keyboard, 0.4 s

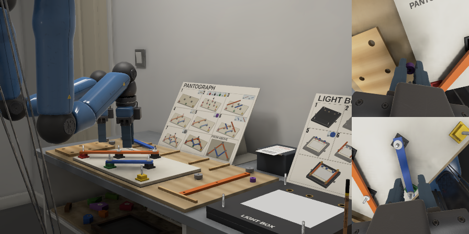R -157 305 1363, 2 100 5, -8 6 -100, 28. L -286 345 1616, 1 100 1, 18 1 -98, 17. Base. Camera 1248, 0 16 99, 100 1 0

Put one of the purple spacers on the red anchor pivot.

R> d91 f13 s26 k2 j1 L> a39 r15 s72 x16
